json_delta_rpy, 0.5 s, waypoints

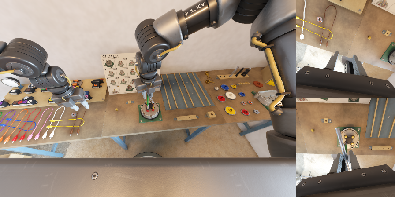R 434 2 230, 3 1 -100, 35 -94 0, 24. L 385 346 194, 0 0 -100, 22 -98 0, 43. Base. Head 0 54. Camera 123 0 639, 58 0 -81, 0 -100 0

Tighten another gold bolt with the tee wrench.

{"right": {"position": {"x": 2.0, "y": 2.0, "z": 2.0}, "rotation": {"roll": -0.5, "pitch": 1.8, "yaw": -37.3}, "grip": 0.73}, "left": {"position": {"x": 0.4, "y": -0.3, "z": -0.1}, "rotation": {"roll": 0.0, "pitch": 0.1, "yaw": -0.5}}}
